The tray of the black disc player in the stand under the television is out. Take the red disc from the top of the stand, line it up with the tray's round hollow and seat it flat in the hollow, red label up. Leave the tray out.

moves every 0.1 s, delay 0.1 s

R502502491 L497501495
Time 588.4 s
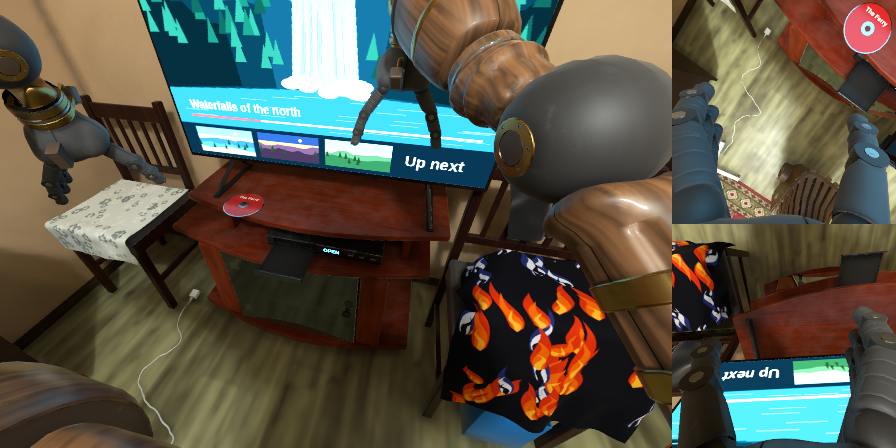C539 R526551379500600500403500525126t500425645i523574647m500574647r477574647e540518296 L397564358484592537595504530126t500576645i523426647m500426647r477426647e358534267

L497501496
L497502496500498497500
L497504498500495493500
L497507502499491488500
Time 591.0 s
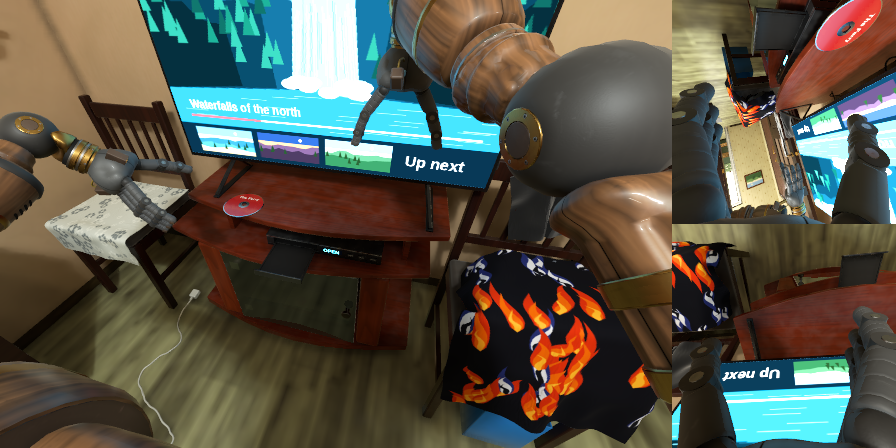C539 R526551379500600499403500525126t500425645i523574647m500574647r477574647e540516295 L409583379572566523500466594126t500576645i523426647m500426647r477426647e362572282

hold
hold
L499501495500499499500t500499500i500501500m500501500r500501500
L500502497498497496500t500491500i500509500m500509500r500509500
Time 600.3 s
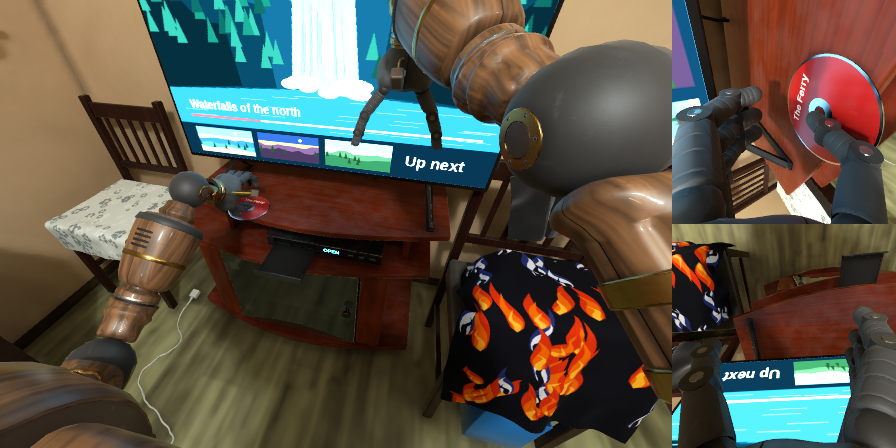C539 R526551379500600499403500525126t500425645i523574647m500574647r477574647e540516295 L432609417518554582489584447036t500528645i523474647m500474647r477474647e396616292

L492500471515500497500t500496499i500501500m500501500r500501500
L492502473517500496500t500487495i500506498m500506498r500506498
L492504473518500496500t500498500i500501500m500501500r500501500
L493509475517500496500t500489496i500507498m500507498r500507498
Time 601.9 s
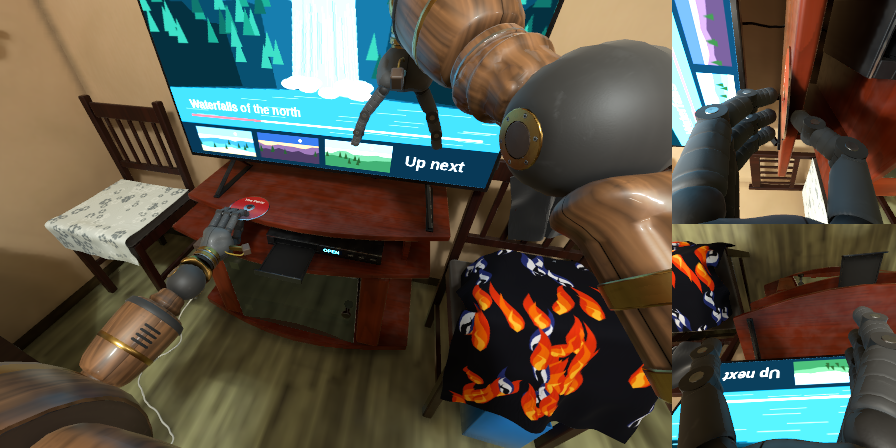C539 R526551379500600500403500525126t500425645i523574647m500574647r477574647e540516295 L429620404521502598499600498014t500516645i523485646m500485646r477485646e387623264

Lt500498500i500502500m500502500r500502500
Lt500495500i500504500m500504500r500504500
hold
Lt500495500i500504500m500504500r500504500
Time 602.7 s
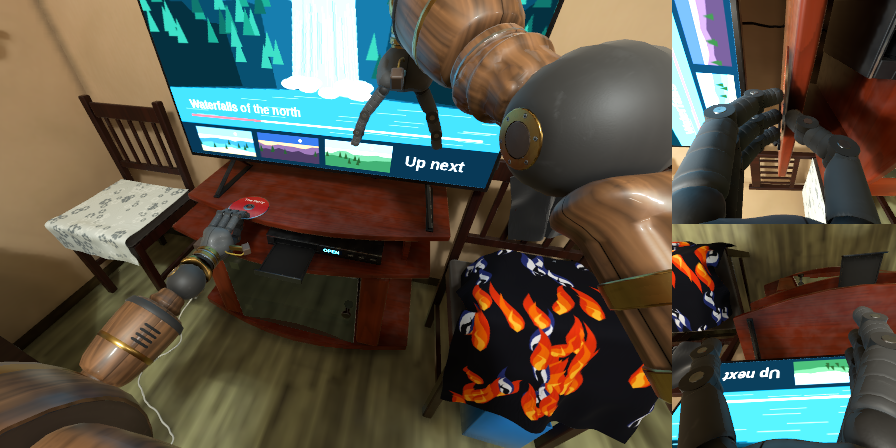C539 R526551379500600499403500525126t500425645i523574647m500574647r477574647e540516295 L429620404521502598499600498001t500509645i523491646m500491646r477491646e387623264

Lt500500499i500505500m500505500r500505500
Lt500495497i500502499m500502499r500502499
Lt500488494i500504498m500504498r500504498
Lt500482491i500506497m500506497r500506497
L498499496i500506497m500506497r500506497
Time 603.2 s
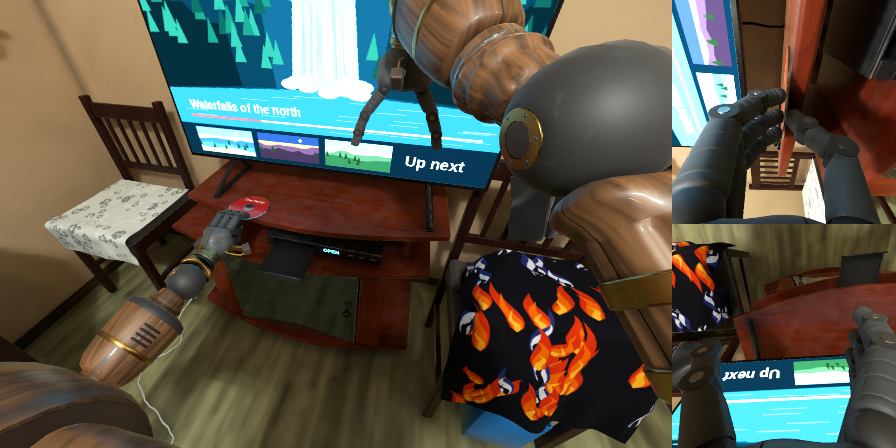C539 R526551379500600499403500525126t500425645i523574647m500574647r477574647e540516295 L429620404521502598499600498000t500509645i523493647m500493647r477493647e387623264

L497495495i500507497m500507497r500507497
L497490493
L499485487500499500500
L501482481500498500500
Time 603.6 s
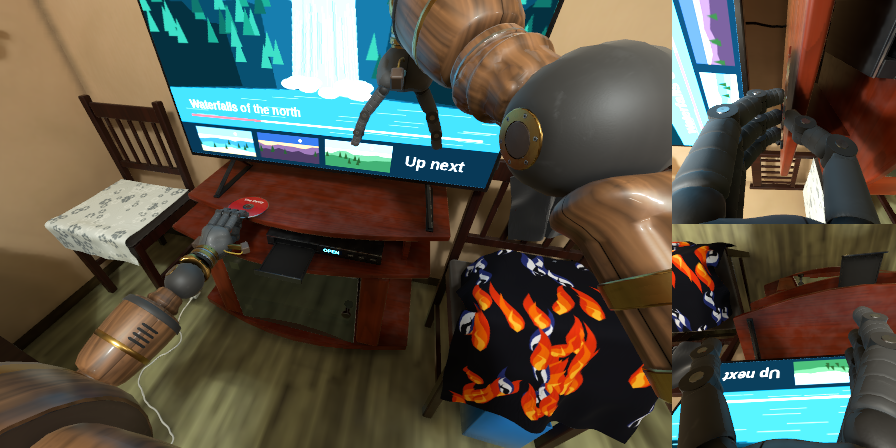C539 R526551379500600499403500525126t500425645i523574647m500574647r477574647e540516295 L429617402521502598499600498000t500507644i523493646m500493646r477493646e384621263

L504481470499496500500
L507484459499493500500
L509490453499493501500
L509496452498494501500
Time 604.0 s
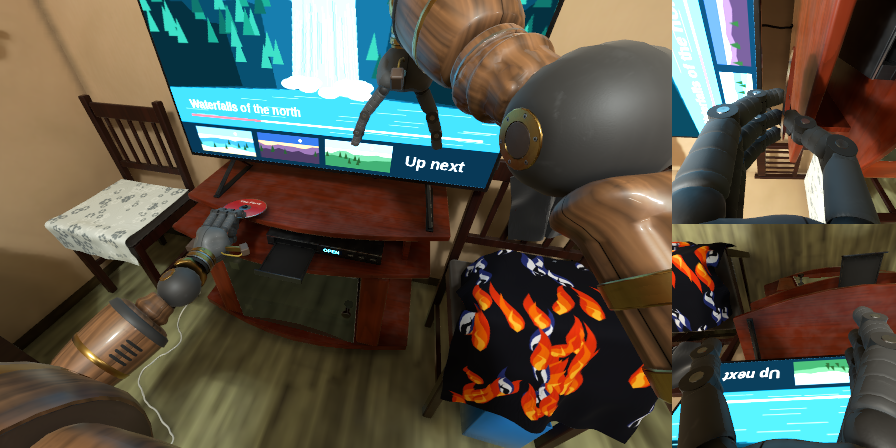C539 R526551379500600499403500525126t500425645i523574647m500574647r477574647e540516295 L432610388514503599499600497000t500507644i523493646m500493646r477493646e377615256

L511508456497495501500
L514520462497498501500
L518530474496502500500
L521537487496505500500
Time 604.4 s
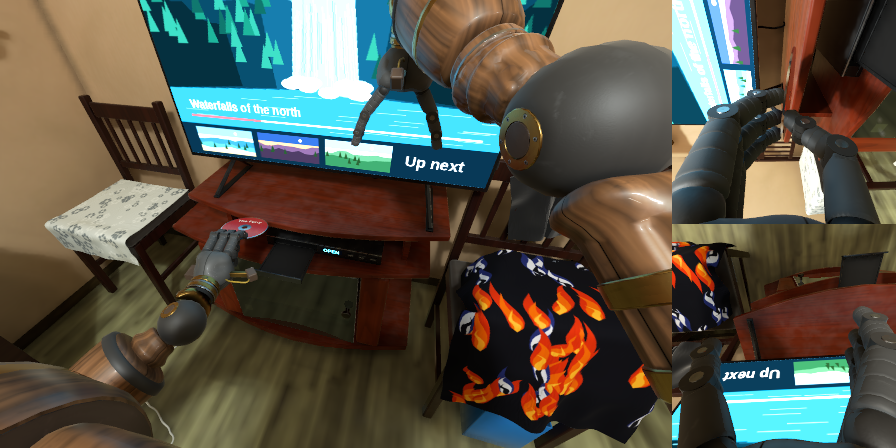C539 R526551379500600499403500525126t500425645i523574647m500574647r477574647e540516295 L439616371509508599498600492000t500507644i523493646m500493646r477493646e384623242

L522541495497506500500
L522541499497507500500
L519536500497506500500t500486493i500508496m500508496r500508496
L514529500498505500500
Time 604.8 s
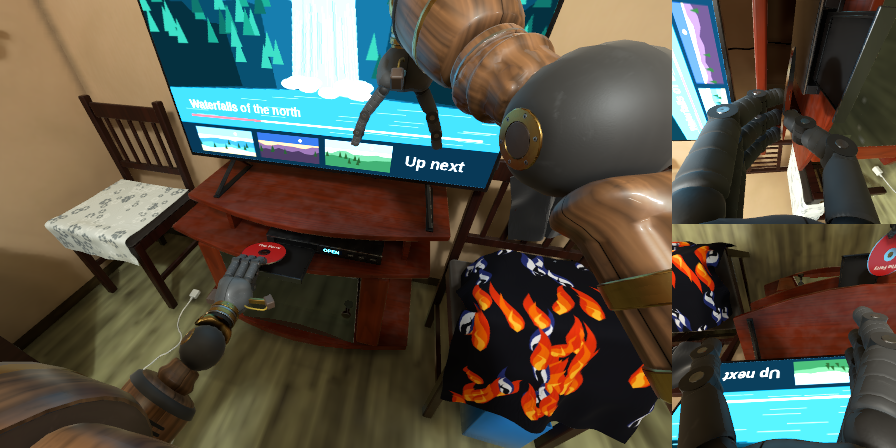C539 R526551379500600499403500525126t500425645i523574647m500574647r477574647e540516295 L449634370517513598497599487000t500507644i523493646m500493646r477493646e403635234

L510521500
L507514499499502500500
L503508499
hold
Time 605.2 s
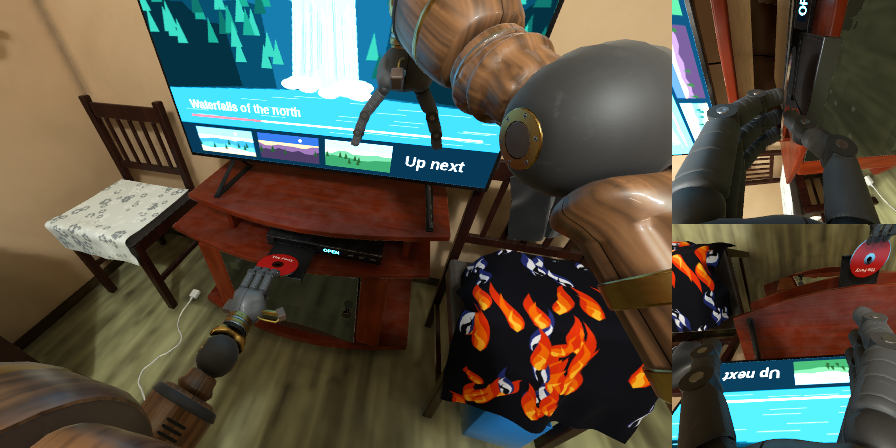C539 R526551379500600499403500525126t500425645i523574647m500574647r477574647e540516295 L454643370521515597497599486000t500507644i523493646m500493646r477493646e409637232

hold
hold
hold
hold
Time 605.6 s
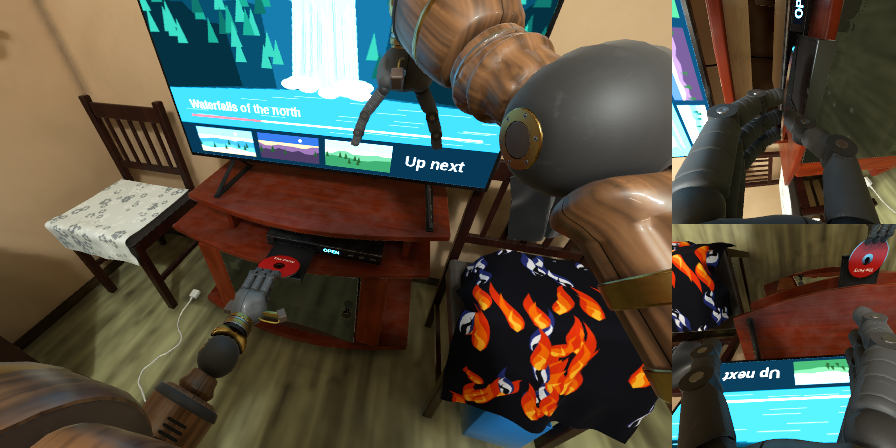C539 R526551379500600499403500525126t500425645i523574647m500574647r477574647e540516295 L454643370521515597497599485000t500507644i523493646m500493646r477493646e409637232

hold
L498500499
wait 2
L499503503
L499507507
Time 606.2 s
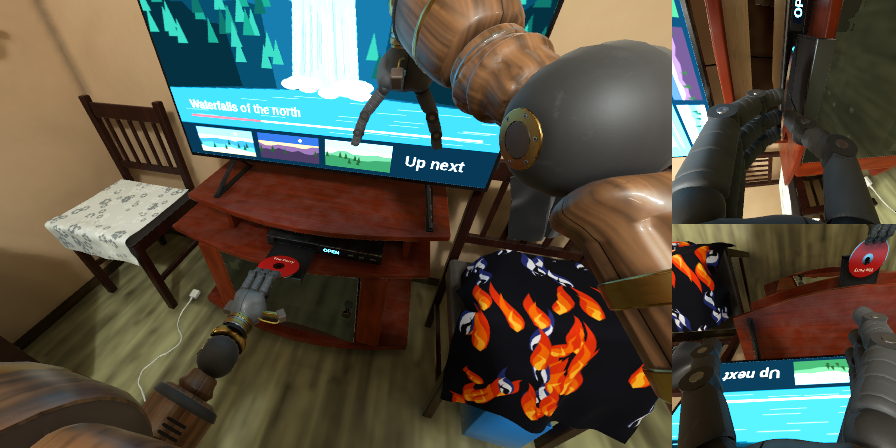C539 R526551379500600499403500525126t500425645i523574647m500574647r477574647e540516295 L453643370521515597497599485000t500507644i523493646m500493646r477493646e409638233

L500509507
L500510505500501500500
L499509503
L499507501
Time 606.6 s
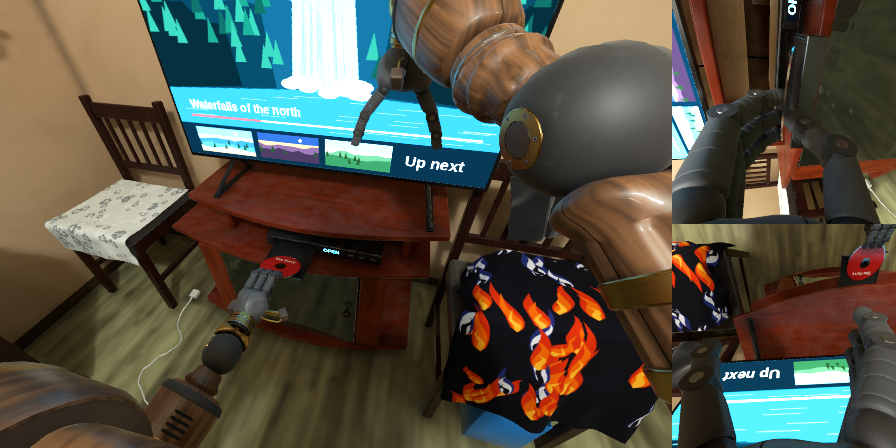C539 R526551379500600499403500525126t500425645i523574647m500574647r477574647e540516295 L453648373522515596496599485000t500507644i523493646m500493646r477493646e411639235

L499505499
L499504499t500490496i500506498m500506498r500506498
Lt500496498i500502499m500502499r500502499
Lt500501500i500499500m500499500r500499500
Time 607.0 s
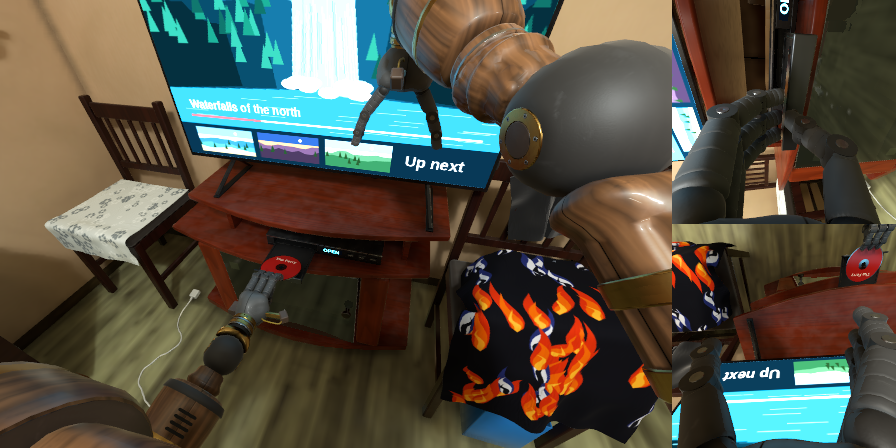C539 R526551379500600500403500525126t500425645i523574647m500574647r477574647e540516295 L454650374522515596496599485000t500507645i523493646m500493646r477492646e412639235

Lt500502500i500498500m500498500r500498500
Lt500503500i500497500m500497500r500497500
Lt500503500i500496500m500496500r500496500
hold
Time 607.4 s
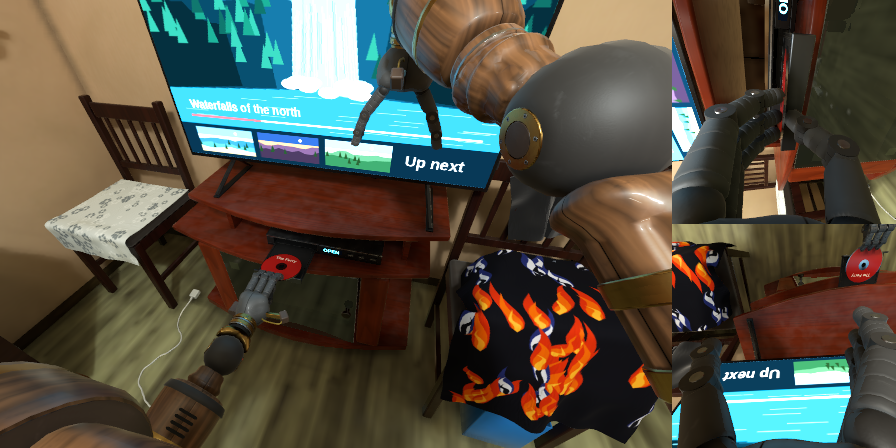C539 R526551379500600499403500525126t500425645i523574647m500574647r477574647e540516295 L454650374522515596496599485001t500510645i523491646m500490646r477490646e412639235

hold
Lt500503500
hold
L498499499499499500500t500505500i500497500m500497500r500497500
L498498500494499501500t500513500i500489500m500489500r500489500
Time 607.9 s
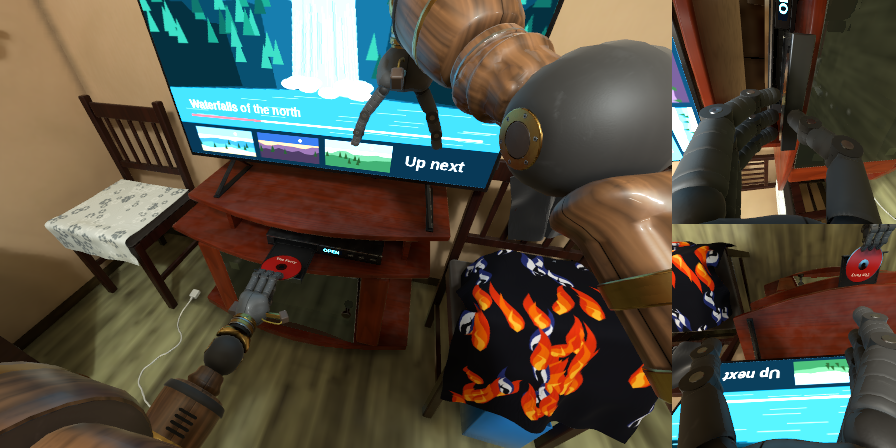C539 R526551379500600499403500525126t500425645i523574647m500574647r477574647e540516295 L453650374522515596496599485008t500513645i523487646m500487646r477487646e412639235

L499497501488500503500
L501498502485501504500
L501499503484500504500
L501499504484500504500t500502500
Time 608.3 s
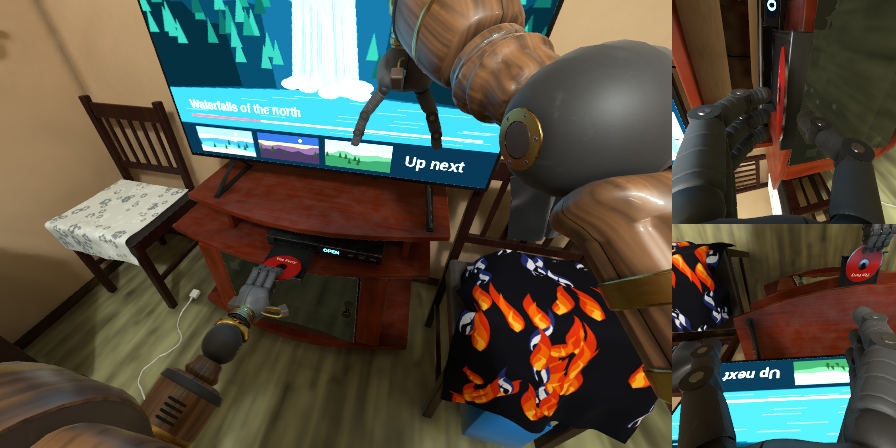C539 R526551379500600500403500525126t500425645i523574647m500574647r477574647e540516295 L454650375521534592492594467029t500524645i523477646m500477646r477477647e410639241

L501500505485500503500i500499500
L501502504491500502500
L500503502
L500501501
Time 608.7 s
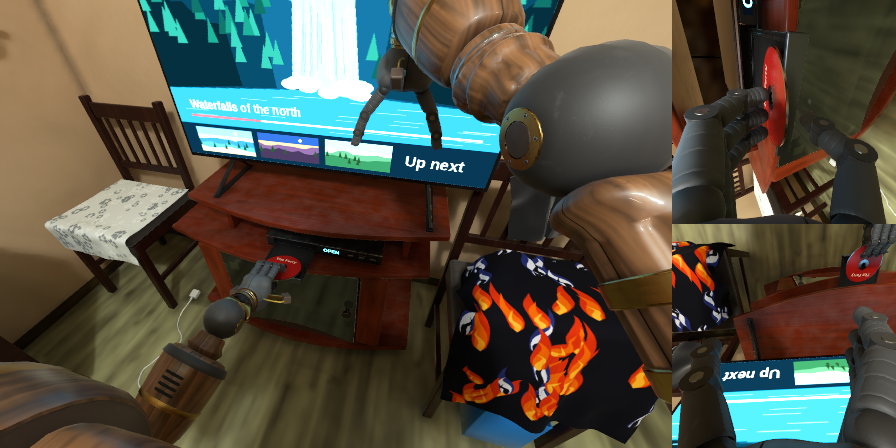C539 R526551379500600499403500525126t500425645i523574647m500574647r477574647e540516295 L454651377519549585489587452031t500526645i523476646m500476646r477476647e411639248

hold
hold
hold
L508500501497500494500t500508500i500492500m500491500r500492500
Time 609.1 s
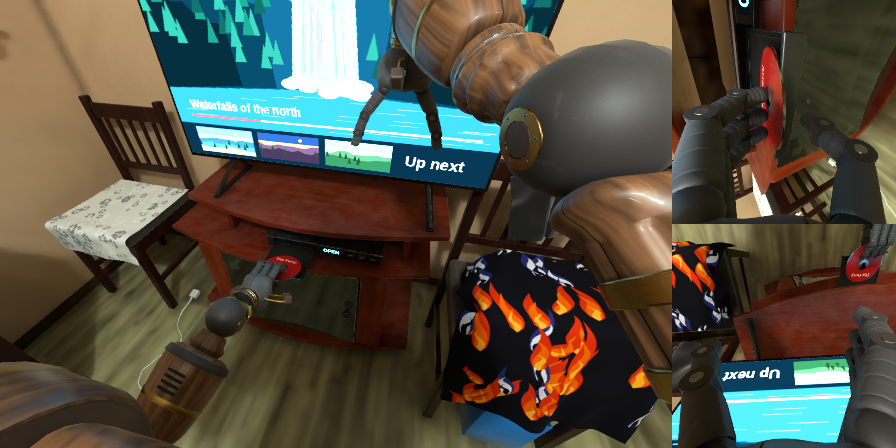C539 R526551379500600500403500525126t500425645i523574647m500574647r477574647e540516295 L454652377519550585489587452031t500526645i523476646m500476646r477476647e411639248

L516501504494500488500
L517502507493501487500
L514504508494501488500m500497500r500496500
L508506505497500493500
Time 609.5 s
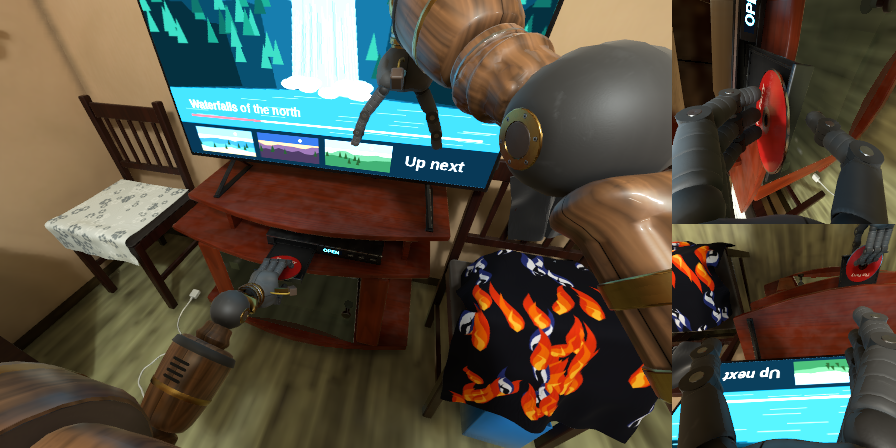C539 R526551379500600499403500525126t500425645i523574647m500574647r477574647e540516295 L461653380529553580504583444047t500533645i523469647m500468647r477469647e415640253

L503507502r500499500
L501505504
L502502509
L502501513
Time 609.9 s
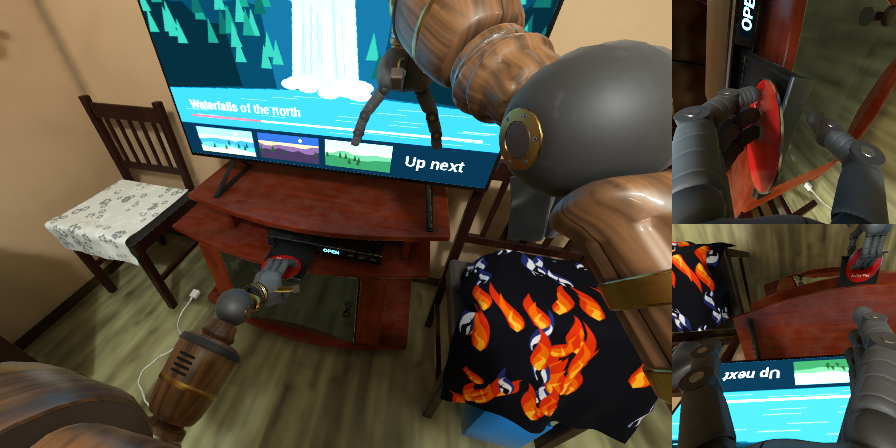C539 R526551379500600500403500525126t500425645i523574647m500574647r477574647e540516295 L463656383530553580506582443048t500533645i523468647m500468647r477468647e418641255

L502500514
L503500513
L503500510
L501503504
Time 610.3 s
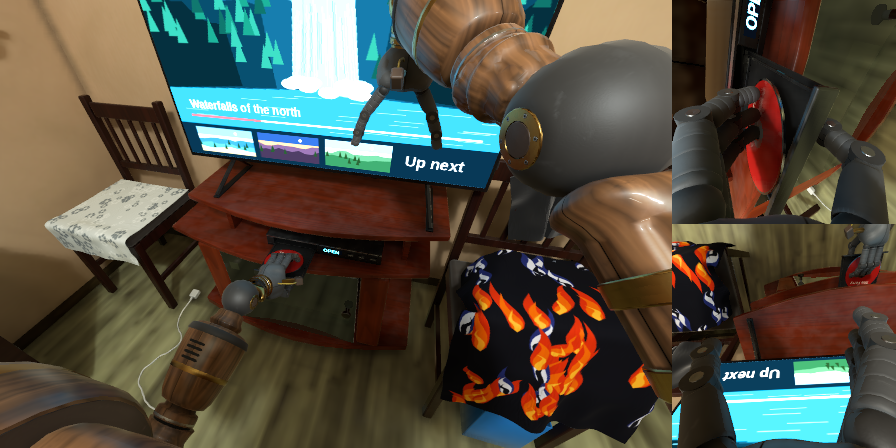C539 R526551379500600500403500525126t500425645i523574647m500574647r477574647e540516295 L464656389530553580505582443048t500533645i523468647m500468647r477468647e421641260

L499505499
L499504499
L500502503
L501501505
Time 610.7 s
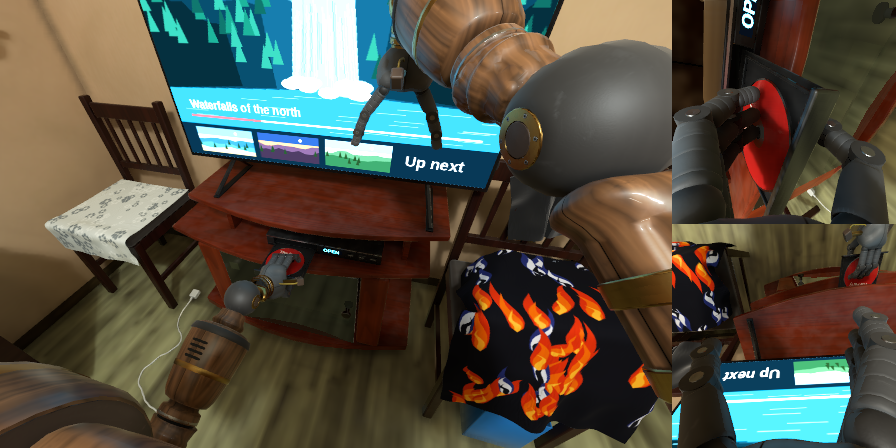C539 R526551379500600500403500525126t500425645i523574647m500574647r477574647e540516295 L464658389530553580505582444048t500533645i523468647m500468647r477466647e421641260

L501500506r500502500
Lr500503500
hold
Lr500504500
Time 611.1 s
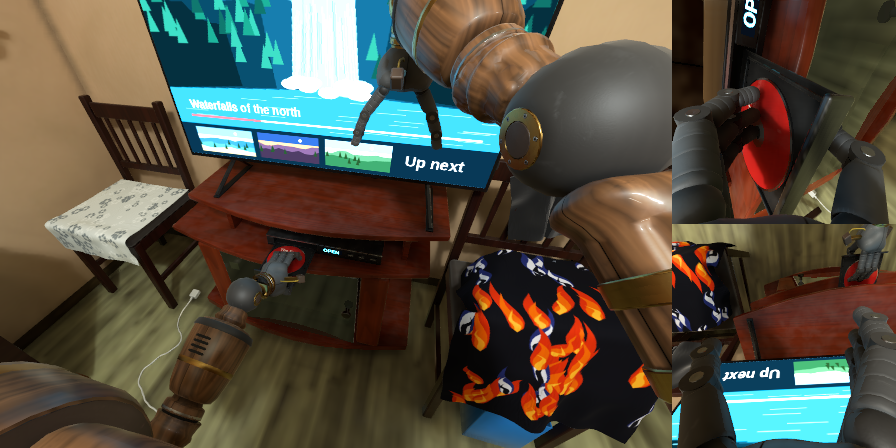C539 R526551379500600500403500525126t500425645i523574647m500574647r477574647e540516295 L464658391530553580505582444048t500533645i523468647m500468647r477466647e423641262

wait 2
L501500499r500505500
L502500498r500505499
L503500498
L503500498r500506499
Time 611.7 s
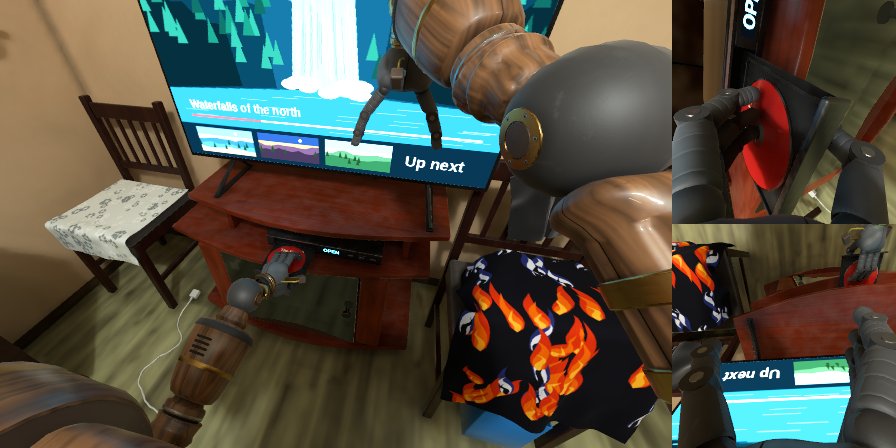C539 R526551379500600500403500525126t500425645i523574647m500574647r477574647e540516295 L465658391530553580505582444048t500533645i523468647m500468647r477466647e423641262

hold
Lr500506499
hold
Lr500507499
hold
L501500499
L502500499
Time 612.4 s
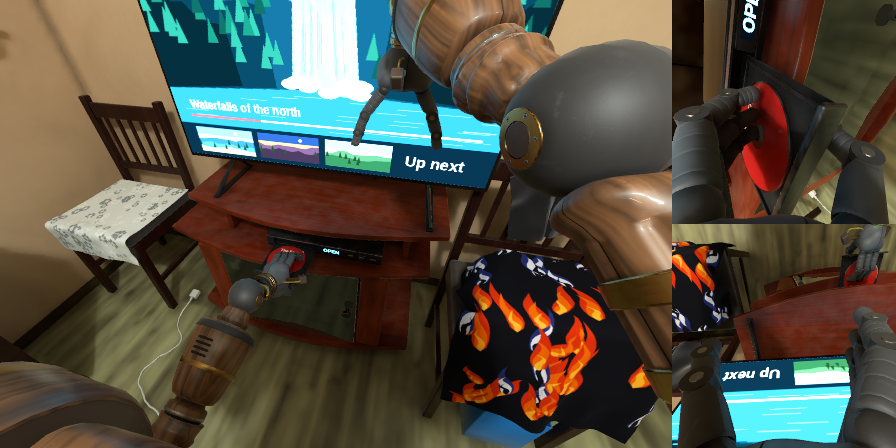C539 R526551379500600500403500525126t500425645i523574647m500574647r477574647e540516295 L465658391530553580505582444048t500533645i523468647m500468647r477467647e424641261

L502499499r500505499
L502500498
hold
Lr500504500
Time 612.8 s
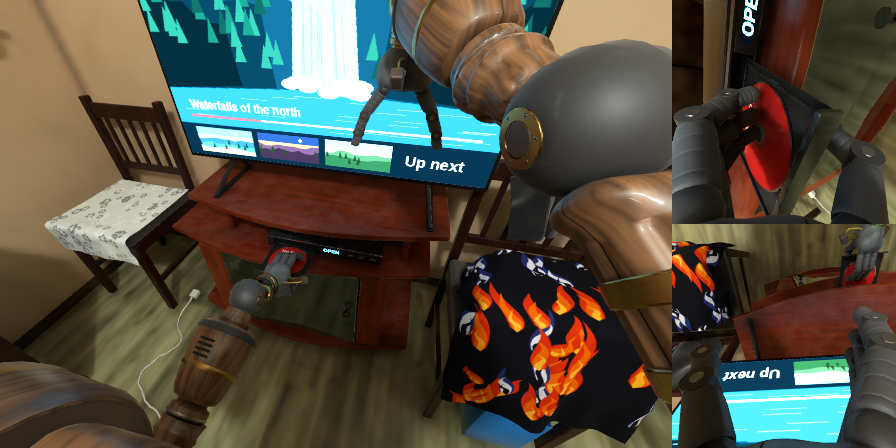C539 R526551379500600500403500525126t500425645i523574647m500574647r477574647e540516295 L466658390530553580505582444048t500533645i523468647m500468647r477468646e425642261

L500500500
Lr500504500
Lt500504500i500496500m500496500r500500499
L499498499t500506500i500494500m500494500r500497500
L498495498r500495500
L497492494r500495500
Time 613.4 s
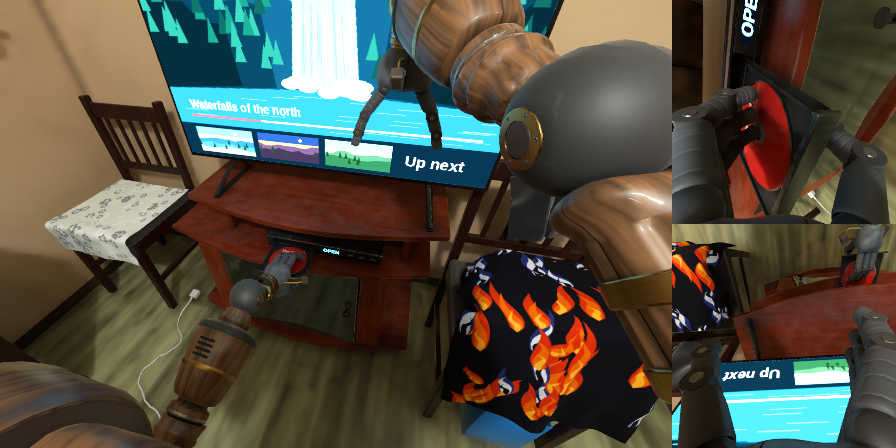C539 R526551379500600499403500525126t500425645i523574647m500574647r477574647e540516295 L466658390530553580505582443056t500537645i523464647m500464647r477466646e424642261

L496491487r500496500
L494491478
L493491470
L492490468
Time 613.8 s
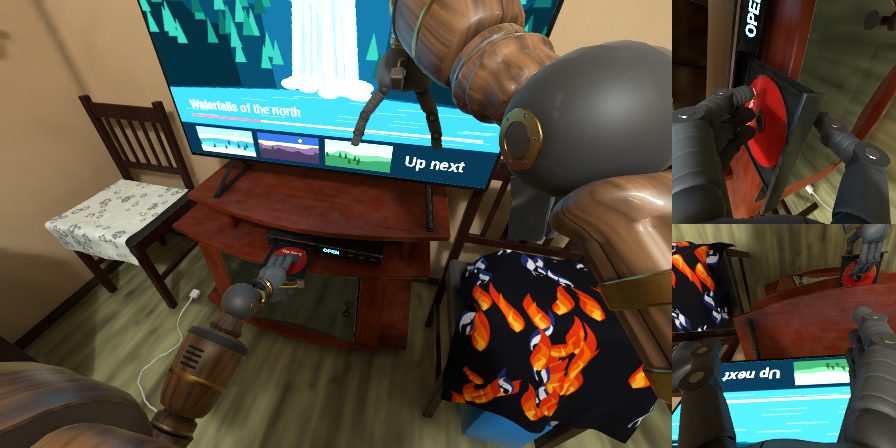C539 R526551379500600499403500525126t500425645i523574647m500574647r477574647e540516295 L464655383530553579505582443059t500539645i523463647m500462647r477463646e421641257

L492490469
L492490470501500502500
L491488472501500504500
L487484475502500506500
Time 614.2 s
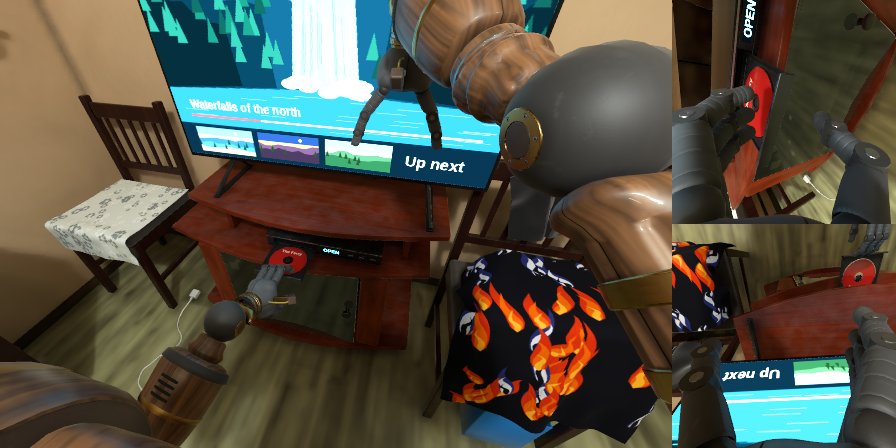C539 R526551379500600499403500525126t500425645i523574647m500574647r477574647e540516295 L460650368528553580503583444059t500539645i523463647m500462647r477463646e410639243

L483480477503500508500
L479478479503500509500
L479477482503500509500
L483482486502500507500
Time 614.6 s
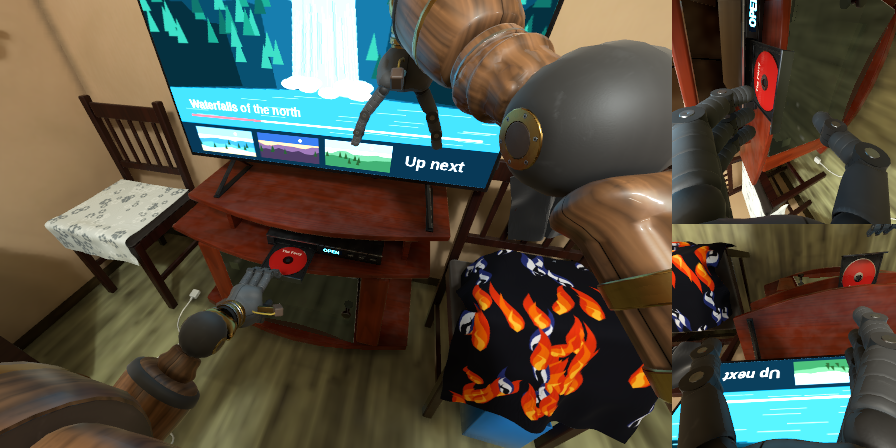C539 R526551379500600499403500525126t500425645i523574647m500574647r477574647e540516295 L453642359523553582493585447059t500539645i523463647m500462647r477463646e398633240

L488487490502499505500
L493493495
hold
hold
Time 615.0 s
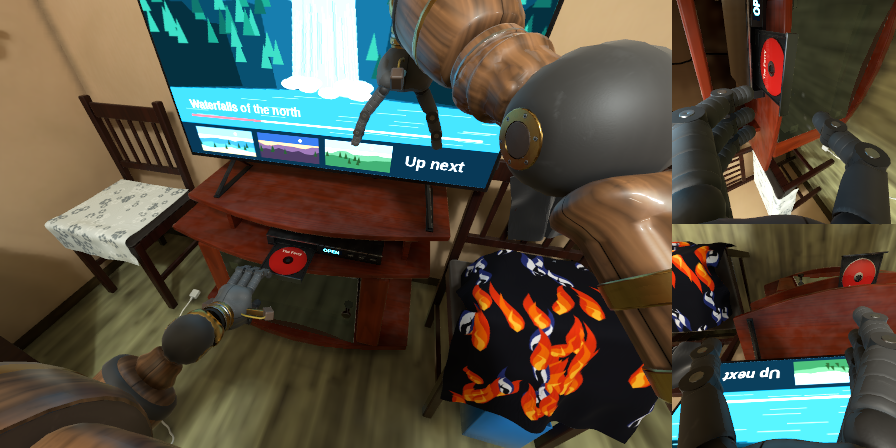C539 R526551379500600499403500525126t500425645i523574647m500574647r477574647e540516295 L449637356519553583488585449059t500539645i523463647m500462647r477463646e387625240

hold
hold
hold
hold
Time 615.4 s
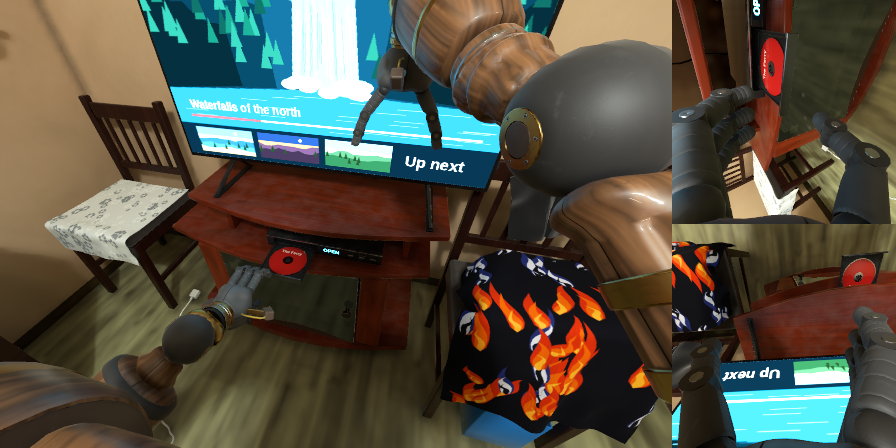C539 R526551379500600499403500525126t500425645i523574647m500574647r477574647e540516295 L450637356519553583489585449059t500539645i523463647m500462647r477463646e387625240

hold
hold
hold
hold
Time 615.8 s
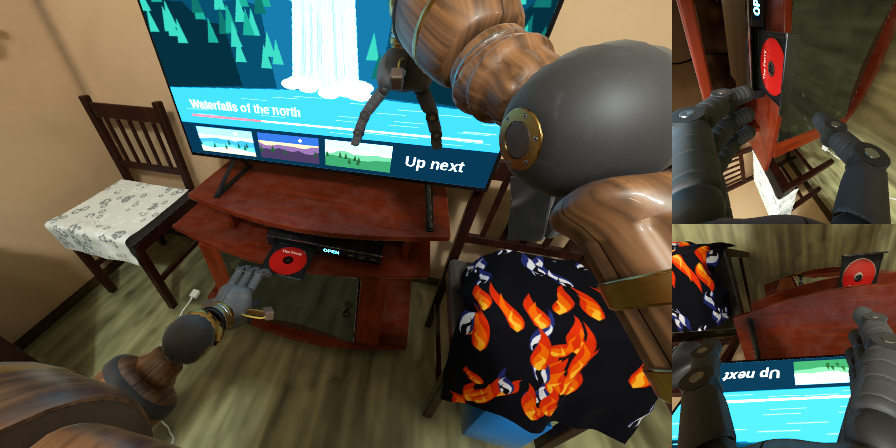C539 R526551379500600499403500525126t500425645i523574647m500574647r477574647e540516295 L450637356519553583489585449059t500539645i523463647m500462647r477463646e387625240

done
